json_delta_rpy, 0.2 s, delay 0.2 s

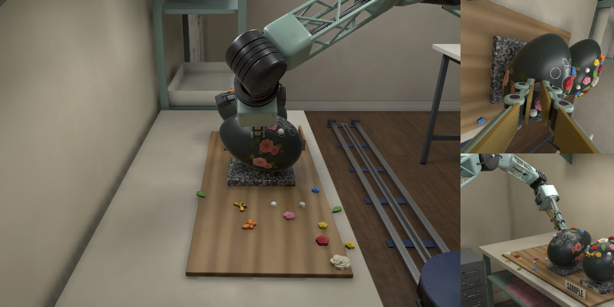R 933 275 1056, -4 -75 -66, 2 -66 75, 13. Base. Camera 965 1257 1446, 4 -90 -43, -100 -4 -1

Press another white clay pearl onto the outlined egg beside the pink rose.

{"arm": {"position": {"x": 0.2, "y": -1.4, "z": 1.5}, "grip": 0.05}}
